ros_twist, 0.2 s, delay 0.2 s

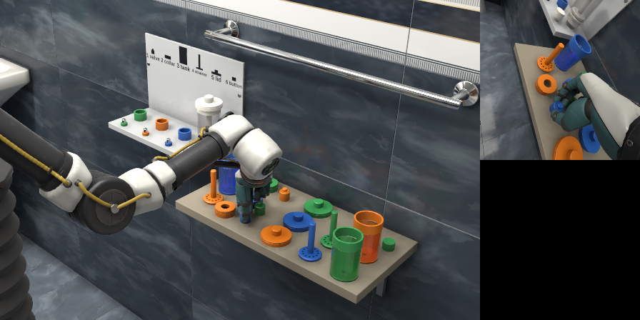R 578 -280 23, 0 0 -100, 71 70 0, 14, tips 16 33 123, 23 62 125, 4 62 124, -9 40 62, -21 40 56. Base. Camera -316 -1037 760, 67 58 -46, 66 -75 2

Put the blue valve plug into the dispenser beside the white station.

twist: {linear: {x: -0.006, y: 0.000, z: 0.035}, angular: {x: 0.01, y: 0.01, z: -0.04}}
gripper: {position: 0.001}
thumb: {thumb_x: -0.011, thumb_y: -0.067, thumb_z: 0.036}
index: {index_x: 0.008, index_y: 0.033, index_z: 0.015}
middle: {middle_x: 0.005, middle_y: 0.031, middle_z: 0.021}
ring: {ring_x: -0.005, ring_y: 0.000, ring_z: -0.006}
little: {little_x: -0.001, little_y: 0.004, little_z: -0.005}
cmd_vel: {linear: {x: 0.000, y: 0.000}, angular: {z: 0.00}}
